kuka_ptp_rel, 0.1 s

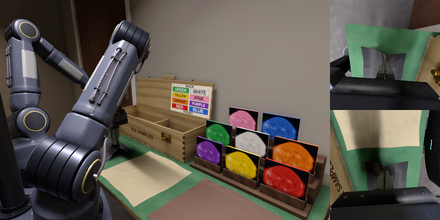R joints -34 51 23 94 -36 59 -14, 347 127 69, 0 0 -100, -100 0 0, 2. L joints 16 11 -1 120 -27 46 -89, 349 327 70, 0 0 -100, 100 0 0, 2. Torso joints 452. Base. Camera -38 -610 412, 66 71 -25, 73 -68 -3

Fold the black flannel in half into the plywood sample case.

R: PTP_REL {A1 -0.14, A2 -1.07, A3 0.58, A4 -0.93, A5 0.82, A6 1.90, A7 -0.57}
R: GRIP(4.9)
L: PTP_REL {A1 -0.43, A2 -1.51, A3 0.44, A4 -0.98, A5 0.75, A6 2.57, A7 -0.48}
L: GRIP(4.9)
